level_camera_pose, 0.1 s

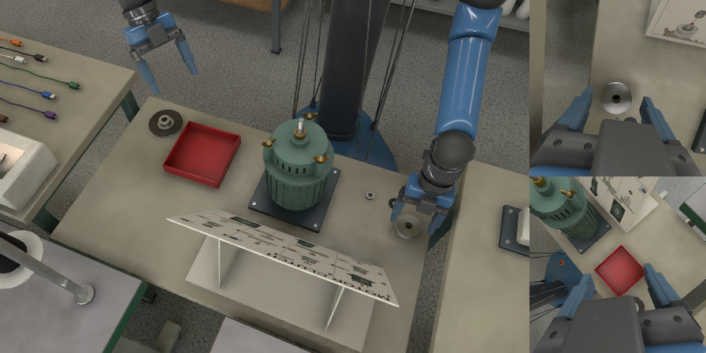R -209 611 600, 30 87 -40, -80 0 -59, 80. L 321 856 372, -10 97 -24, -93 0 37, 76. Base. Camera 914, -2 86 50, 100 3 0
R448653400530587460420500441080 L580714343490597476407500537076 B500500500

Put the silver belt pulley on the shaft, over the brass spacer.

L580715343
